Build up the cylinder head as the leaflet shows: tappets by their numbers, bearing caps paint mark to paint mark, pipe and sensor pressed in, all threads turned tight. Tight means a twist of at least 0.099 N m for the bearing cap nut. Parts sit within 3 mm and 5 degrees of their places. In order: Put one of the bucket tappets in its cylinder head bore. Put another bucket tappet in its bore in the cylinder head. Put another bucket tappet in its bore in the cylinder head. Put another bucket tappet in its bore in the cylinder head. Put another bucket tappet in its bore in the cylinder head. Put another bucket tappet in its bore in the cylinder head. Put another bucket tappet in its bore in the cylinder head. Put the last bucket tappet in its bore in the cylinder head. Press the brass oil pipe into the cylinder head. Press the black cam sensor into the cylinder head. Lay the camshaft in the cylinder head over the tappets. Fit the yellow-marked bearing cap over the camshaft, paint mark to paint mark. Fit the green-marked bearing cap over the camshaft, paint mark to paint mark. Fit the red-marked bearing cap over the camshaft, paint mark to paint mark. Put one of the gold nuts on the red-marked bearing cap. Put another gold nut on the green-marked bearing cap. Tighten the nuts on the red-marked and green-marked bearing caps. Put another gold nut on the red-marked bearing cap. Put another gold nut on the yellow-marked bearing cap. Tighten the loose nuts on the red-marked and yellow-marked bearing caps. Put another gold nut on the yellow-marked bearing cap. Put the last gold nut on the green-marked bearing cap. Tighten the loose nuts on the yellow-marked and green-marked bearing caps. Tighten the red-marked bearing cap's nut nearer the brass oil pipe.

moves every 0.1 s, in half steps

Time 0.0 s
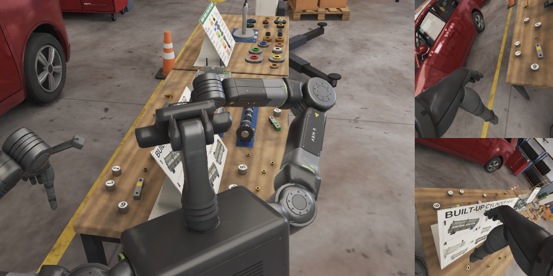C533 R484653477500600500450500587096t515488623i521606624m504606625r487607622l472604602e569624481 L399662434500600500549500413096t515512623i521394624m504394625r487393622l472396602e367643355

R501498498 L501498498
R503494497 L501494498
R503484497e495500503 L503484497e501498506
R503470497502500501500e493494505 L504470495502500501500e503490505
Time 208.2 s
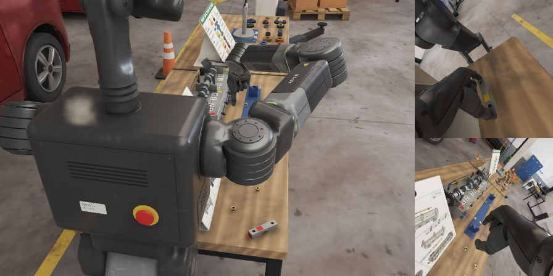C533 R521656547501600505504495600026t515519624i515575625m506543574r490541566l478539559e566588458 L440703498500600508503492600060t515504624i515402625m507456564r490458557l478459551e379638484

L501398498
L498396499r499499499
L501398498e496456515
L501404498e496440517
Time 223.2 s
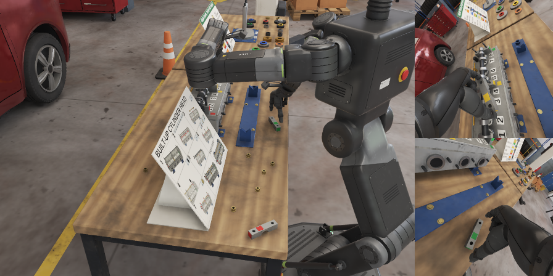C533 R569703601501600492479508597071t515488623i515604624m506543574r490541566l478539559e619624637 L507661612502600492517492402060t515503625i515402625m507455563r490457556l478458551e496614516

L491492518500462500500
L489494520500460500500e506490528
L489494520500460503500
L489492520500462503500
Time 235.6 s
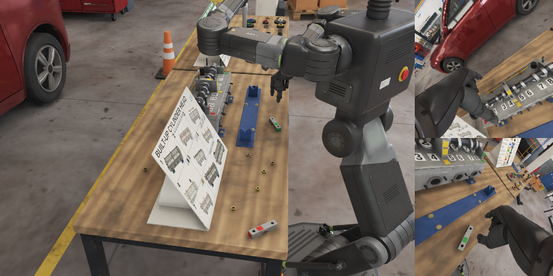C533 R569685602502600492479508597025t515533624i515601625m506544574r490540566l478539560e622617640 L504633618501600500598499481071t515512623i515396624m507456574r490460566l479461560e504598539

Rt501504498i500492502m500500499r500500499l501500499
Rt501513495i500482503m500500497r500500497l501500497
Rt500500501i500498500m500500501r499500500l501500500
Rt500495502i500503498m500500501r500500501l500500501
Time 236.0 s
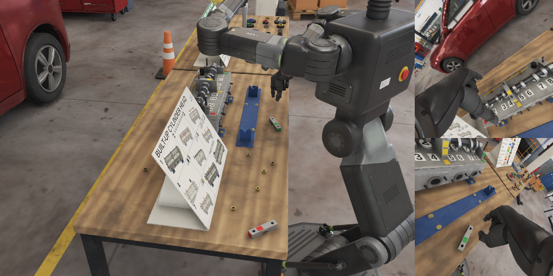C533 R569685602502600492479508597014t515538623i515592627m506543574r490540565l479539559e622617640 L504633618501600500598499481071t515512623i515396624m507456574r490460566l479461560e504598539

Rt500494503i500505498
Rt500501500i500499499
Ri500496500
Rt500504500i500496500
Ri500495500
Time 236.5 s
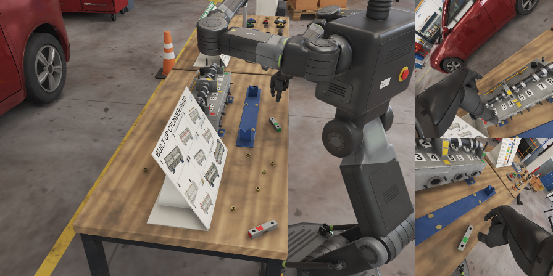C533 R569685602502600492479508597015t515537624i515591626m506544574r490540566l479539560e622617640 L504633618501600500598499481071t515512623i515396624m507456574r490460566l479461560e504598539

Ri500496500
Rt500503500i500496500
Rt500503500i500495500
Rt500504500
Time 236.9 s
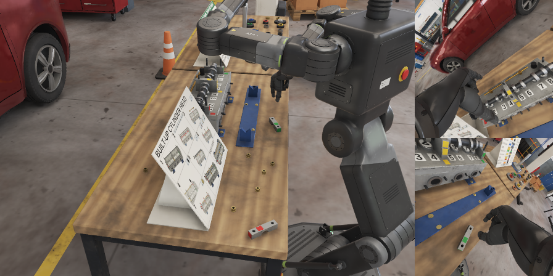C533 R569685602502600492479508597010t516540625i515586626m506544574r490540566l479539560e622617640 L504633618500600500598499481071t515512623i515396624m507456574r490460566l479461560e504598539

Ri500495500
Ri500495500
Ri500495500
Ri500495500
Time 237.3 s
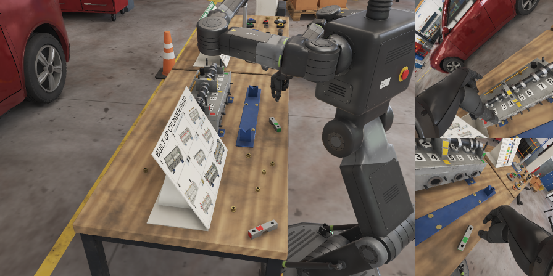C533 R569685602502600492479508597003t516543625i515579626m506544574r490540566l479539560e622617640 L504633618500600500598499481071t515512623i515396624m507456574r490460566l479461560e504598539

Ri500495500
Ri500495500
Rt500499500i500495500
Rt500488500i500492500
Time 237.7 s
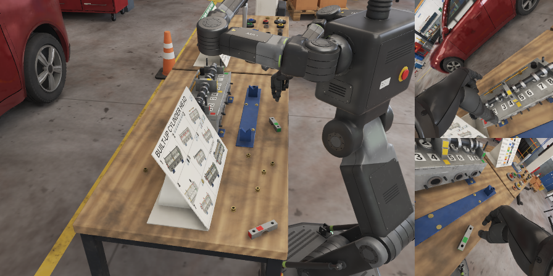C533 R569685602502600492479508597000t516543625i515573626m506543574r490540566l479539560e622617640 L504633618501600500598499481071t515512623i515396624m507456574r490460566l479461560e504598539

Rt500484500i500499500
Rt500478500i500506500
Rt499476500i499514500
Rt499477500i499516500
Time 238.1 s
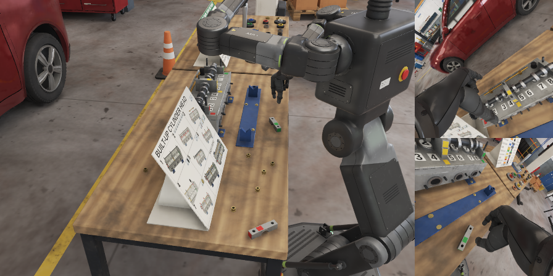C533 R569685602502600492479508597026t515520625i515577626m506543574r490540566l479539560e622617640 L504633618500600500598499481071t515512623i515396624m507456574r490460566l479461560e504598539

Rt500480500i500517500
Rt500484500i500517500
Rt501487499i501516498
Rt500489499i500510498
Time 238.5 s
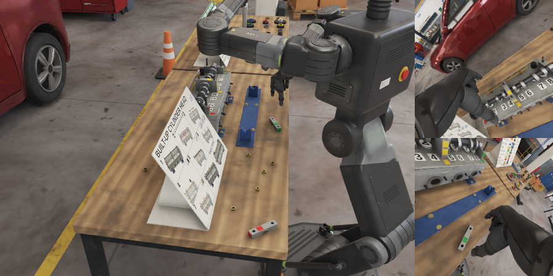C533 R569685602502600492479508597061t515497625i515601625m506543574r490540566l479539560e622617640 L504633618500600500598499481071t515512623i515396624m507456574r490460566l479461560e504598539

Rt500491498i500505498
hold
Ri500503499
hold
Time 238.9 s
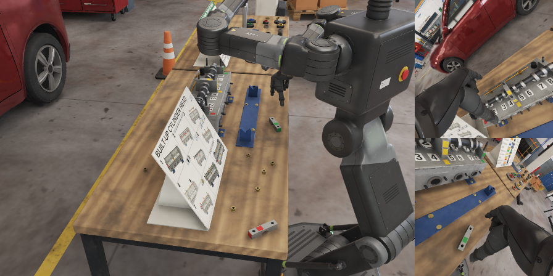C533 R569685602502600492479508597070t515488623i515602625m506543574r490540566l479539560e622617640 L504633618500600500598499481071t515512623i515396624m507456574r490460566l479461560e504598539

hold
hold
hold
R504518495
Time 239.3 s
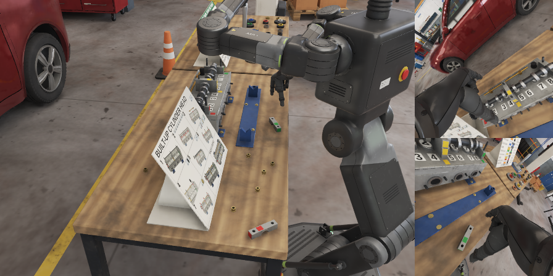C533 R569685602502600492479508597072t515488623i515605624m506543574r490540566l479539560e622617640 L504633618500600500598499481071t515512623i515396624m507456574r490460566l479461560e504598539

R505540494
R505562494500498500500
R504572495e499538489
R504564495e497534487
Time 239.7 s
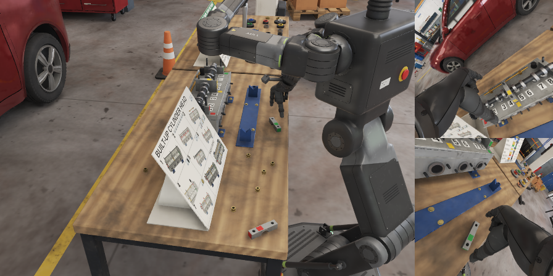C533 R569699601502600492478509597072t515488623i515605624m506543574r490540566l479539560e621624638 L504633618500600500598499481071t515512623i515396624m507456574r490460566l479461560e504598539

R504544498502500501500e499524492
R503522500
hold
R501498498
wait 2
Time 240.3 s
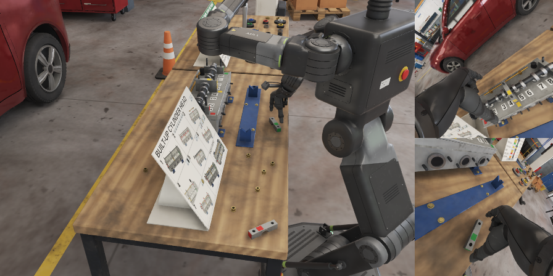C533 R569703601502600492478508597072t515488623i515605624m506543574r490540566l479539560e621628637 L504633618500600500598499481071t515512623i515396624m507456574r490460566l479461560e504598539

hold
R501512498
R501528498
R501534498
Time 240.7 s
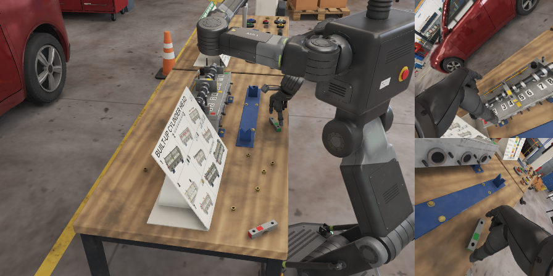C533 R569707601502600492478508597072t515488623i515605624m506543574r490540566l479539560e621629636 L504633618500600500598499481071t515512623i515396624m507456574r490460566l479461560e504598539

R501530498
R501526498
R503522500499500502500
R503512500
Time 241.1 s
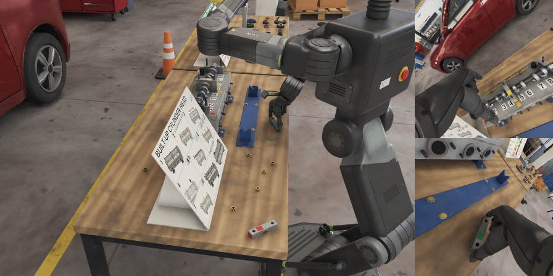C533 R569713600502600492478508597072t515488623i515605624m506543574r490540566l479539560e622633635 L504633618501600500598499481071t515512623i515396624m507456574r490460566l479461560e504598539

Re497496500
hold
hold
R501498498500498500500t500507501i500497501
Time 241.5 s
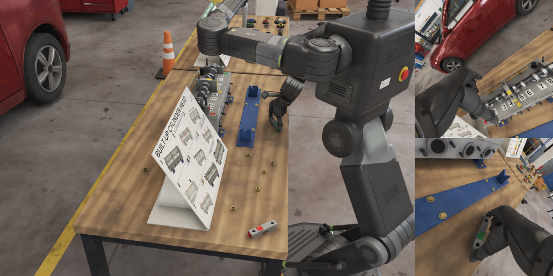C533 R569713601502600492478508597071t515488623i515605624m506543574r490540566l479539560e621633635 L504633618501600500598499481071t515512623i515396624m507456574r490460566l479461560e504598539

Rt500510501i500495501
Ri500495501
Rt500502501i500496501
Rt500510502i500489503m500500499r500500499l500500499
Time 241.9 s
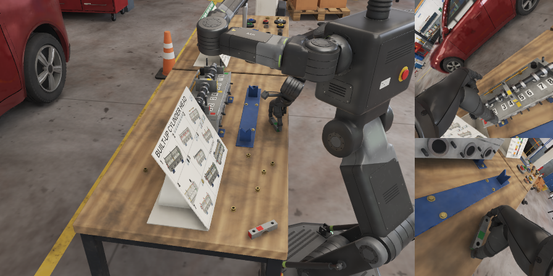C533 R569713600502600492478508597063t515495624i515601625m506544574r490540566l479539560e621633635 L504633618500600500598499481071t515512623i515396624m507456574r490460566l479461560e504598539

Rt501520502i501480504m500500497r500500497l500500497
Rt501529501i501472503l501500497
Rm500500497r500500497
Rm500500497r500500497l501501498
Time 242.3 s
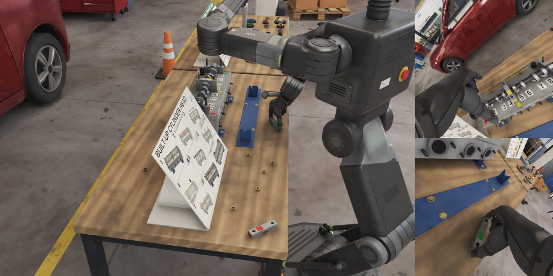C533 R569713601502600492478508597060t515496625i515598626m506544570r490540562l479539556e621633635 L504633618500600500598499481071t515512623i515396624m507456574r490460566l479461560e504598539

Ri501475502m500500497l500500498
Ri501476502m500500497r500500497l500500498
Rm500500497r500500497l500500498
R501496498
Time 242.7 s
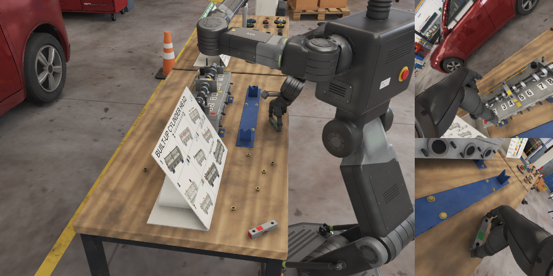C533 R569713600502600492478508597060t515496625i515598626m506544566r490540559l479540554e621633635 L504633618501600500598499481071t515512623i515396624m507456574r490460566l479461560e504598539

R501488498m500500497r500501498l500501498
R500474500
R502456501
R503434500m500501498r499501499l500501499
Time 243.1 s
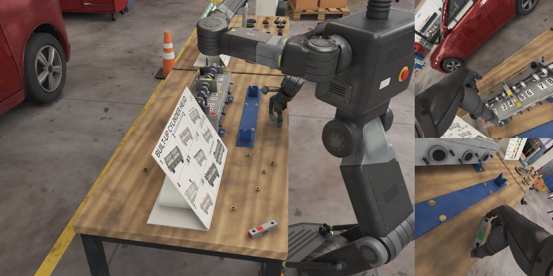C533 R569706601502600492478508597060t515496625i515598626m506544564r490541558l479541552e621630636 L504633618501600500598499481071t515512623i515396624m507456574r490460566l479461560e504598539

R503418500e499456514
R503412500e497446516
R501416498t502528501r500501499
R501432498
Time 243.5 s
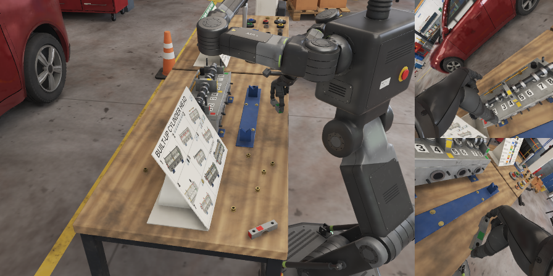C533 R569690600501600492478508597061t515496625i515598626m506545562r490542557l478541551e621620639 L504633618501600500598499481071t515512623i515396624m507456574r490460566l479461560e504598539

R501454498
R503476500
hold
hold
hold
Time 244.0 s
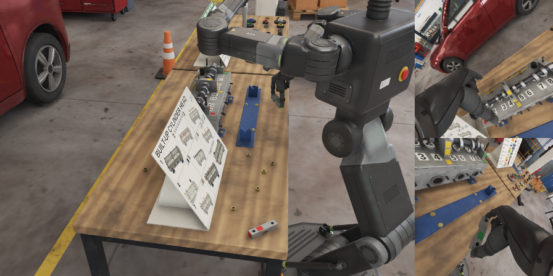C533 R569684601502600492478508597061t516496625i515598626m506545562r490542556l478541551e622618640 L504633618501600500598499481071t515512623i515396624m507456574r490460566l479461560e504598539

B500499503
B499497511
B498495523
B497492535
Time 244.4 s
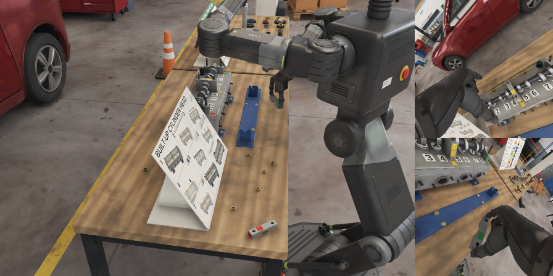C533 R567685599502600492473508596061t516496625i515598626m506545562r490542556l478541551e619618640 L501633613501600500599499486071t515512623i515396624m507456574r490460566l479461560e505598536

B495489546
B495487555
B495485564
B494483570
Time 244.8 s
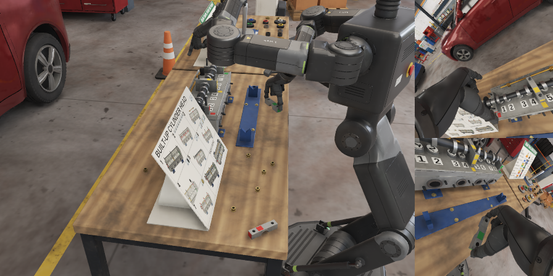C533 R563684590503600492456508590061t516496625i515598626m506545562r490542556l478541551e607618641 L495633593501600500600499504071t515512623i515396624m507456574r490460566l479461560e511598519

B493482574
B493482576
B494482575
B494482574
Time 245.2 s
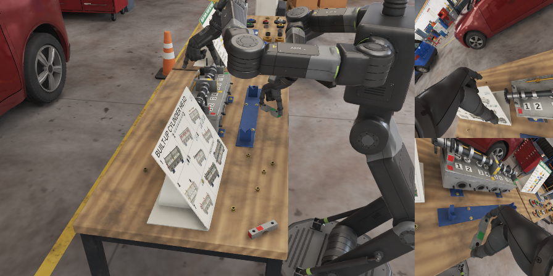C533 R559684579505600493437508577061t516496625i515598626m506545562r490542556l478541551e591618638 L492633566500600500596499526071t515512623i515396624m507456574r490460566l479461560e525598498

B494484569
B495485564
B495487556
B496489547
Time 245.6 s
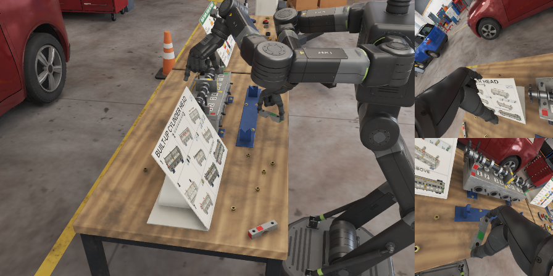C533 R558685570506600494425508566061t516496625i515598626m506545562r490542556l478541551e577618632 L494633546501600500591499542071t515512623i515396624m507456574r490460566l479461560e540598482

B497491537
B498494525
B498497512
hold
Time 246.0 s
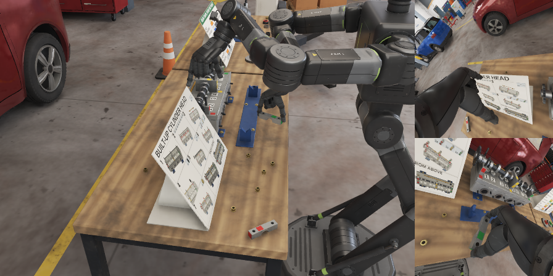C533 R558685566507600495420508559061t516496625i515598626m506545562r490542556l478541551e572618630 L496633537501600500587499550071t515512623i515396624m507456574r490460566l479461560e548598477

hold
hold
hold
R501496506 L503498500500502500500
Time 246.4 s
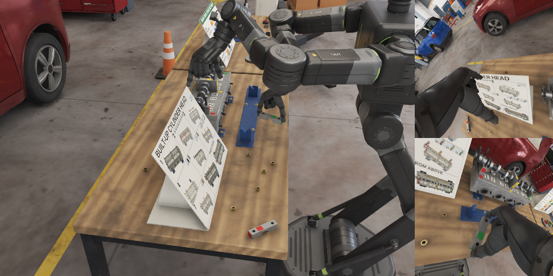C533 R558685566507600495420508559061t516496625i515598626m506545562r490542556l478541551e572618630 L496633537501600500587499549071t515512623i515396624m507456574r490460566l479461560e548598477

R492492522500498500500 L508504493500508500500
R482486545500494500500 L513512484500516500500
R470480569500492500500 L516518474500526500500
R460476588500490500500e539458585 L518524468500536500500
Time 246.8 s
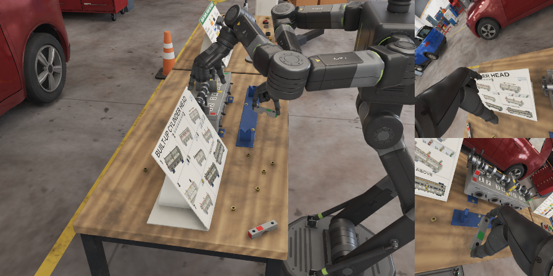C533 R553682577507600495418509556061t516496625i515598626m506545562r490542556l478541551e576614639 L499637533501600500593499536071t515512623i515396624m507456574r490460566l479461560e549600470

R457472599499488502500 L520526465501538498500
R457472599499488502500 L520526465501538498500
R457472599500488500500 L520528465501538498500
R455472600502488501500e561470567 L519528464500540500500
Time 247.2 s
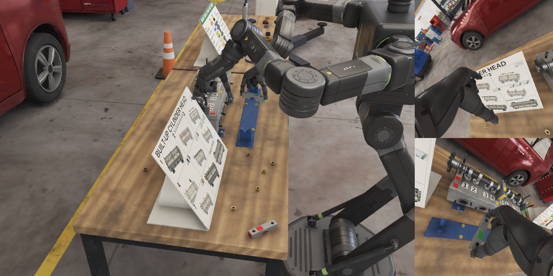C533 R543676598508600496413509548061t516496625i515598626m506545562r490542556l478541551e588606658 L503643525502600500600498508071t515512623i515396624m507456574r490460566l479461560e555605455

R455472600502490501500e560472559 L519528464500540500500
R455472600500490500500e558478549 L520528462501538498500
R455472597499488502500e554480544 L522528464501538498500
R455474597500488503500 L520528465500538500500
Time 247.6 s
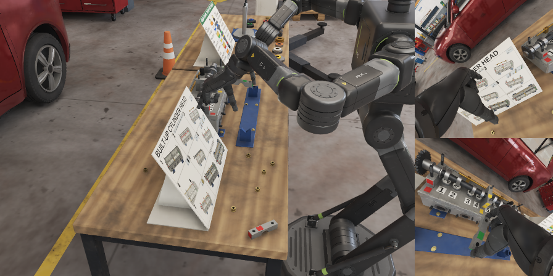C533 R534672617508600496409509541061t516496625i515598626m506545562r490542556l478541551e600601669 L506649518502600500598498482071t515512623i515396624m507456574r490460566l479461560e564608442

R457474599502488501500 L519528464498538499500
R457470599500488500500 L519524464501538498500e541498456
R457472599500490500500 L519526464501538498500
R455474597502490501500e518490509 L519526464500538500500
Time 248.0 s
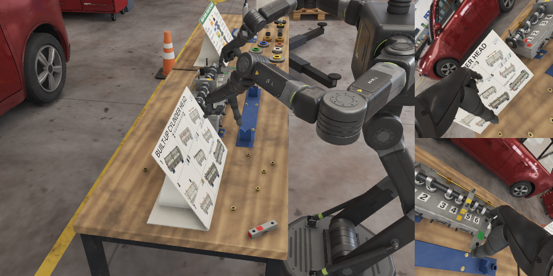C533 R523666641508600497406509533061t516496625i515598626m506545562r490542556l478541551e608600674 L510656510502600499588497452071t515512623i515396624m507456574r490460566l479461560e572609433

R456474596500488503500e509490505 L519528464500538500500
R455476600500488503500 L520528462498538499500
R455480600502488501500 L520530462498538499500
R457480599502488501500 L519528464500540500500
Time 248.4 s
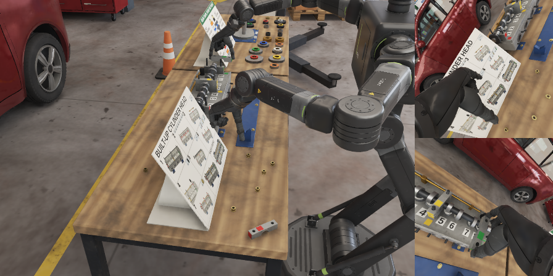C533 R512661662508600498403508524061t516496625i515598626m506545562r490542556l478541551e609599675 L514662502502600497570496429071t515512623i515396624m507456574r490460566l479461560e580610427

R459484593502488501500 L519528464500540500500
R463496584502488501500 L522526464498540499500
R476514552502492501500 L520526462498538499500
R492526522 L519528464500538500500
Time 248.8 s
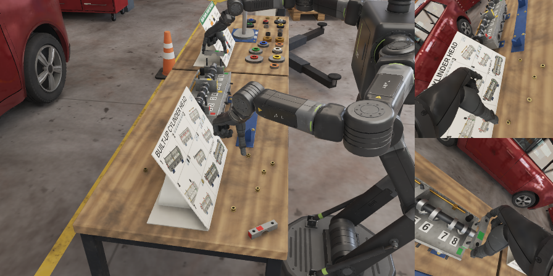C533 R506663676508600498402508518061t516496625i515598626m506545562r490542556l478541551e604602671 L518668494502600496547496412071t515512623i515396624m507456574r490460566l479461560e584611424

R500518503 L519528464500540500500
R503504500 L522528464498540499500
L522528464498540499500
L519528464500538500500
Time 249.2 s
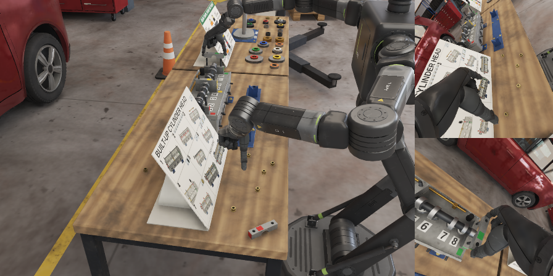C533 R506665677508600499402508518061t516496625i515598626m506545562r490542556l478541551e603603671 L522675487501600495520495402071t515512623i515396624m507456574r490460566l479461560e587612423

R503498500 L519528464500538500500
L519528464497540500500
L520528465497540500500
L520528465498540499500
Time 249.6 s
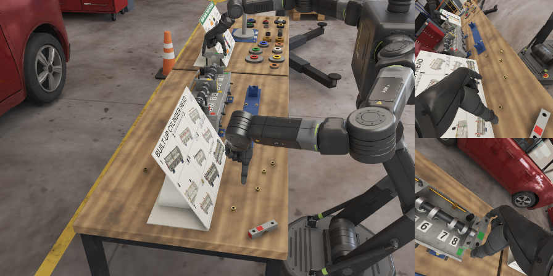C533 R506665676508600499402508518061t516496625i515598626m506545562r490542556l478541551e604604671 L526681479500600494491494401071t515512623i515396624m507456574r490460566l479461560e587614423

L520526465500538500500
L520526465499538502500
L520528462497538500500
L520528462497538500500
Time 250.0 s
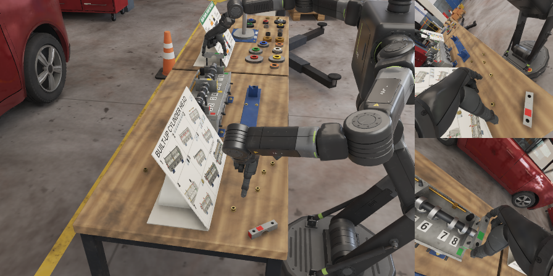C533 R506665676508600499402508518061t516496625i515598626m506545562r490542556l478541551e604603671 L529688471498600494463494407071t515512623i515396624m507456574r490460566l479461560e586616424

L520528465498540499500
L520528465500540500500
L519528464499538502500
L520528462497538500500
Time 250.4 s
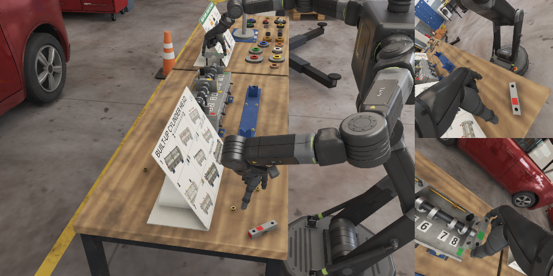C533 R506665676508600499402508518061t516496625i515598626m506545562r490542556l478541551e604603671 L533694463496600495438493422071t515512623i515396624m507456574r490460566l479461560e585619425

L520528465497538500500e493502505
Rt501529500i500477502r500501499 L520526465499538502500
L519524467500538500500
L519526467500536500500
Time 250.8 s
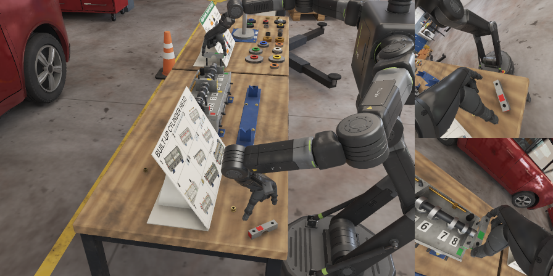C533 R506665676508600499402508518060t516497625i515599625m506545562r490543556l478541551e604604671 L537700456494600496418493443071t515512623i515396624m507456574r490460566l479461560e584620426

L516520474499528502500
L511512483499518502500
L505504491498510499500
L503500497
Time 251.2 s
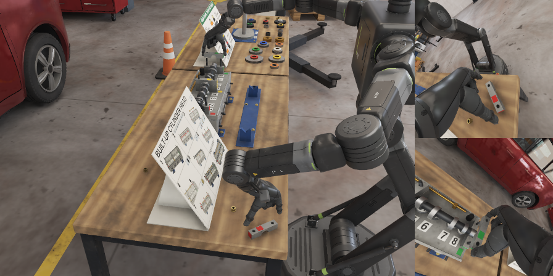C533 R506665676508600499402508518060t516497624i515599625m506545562r490543556l478541551e604604671 L539703453494600496412493453071t515512623i515396624m507456574r490460566l479461560e584621426

L503498500500500500500
L503498500
hold
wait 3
R501496498t499527501i501475503
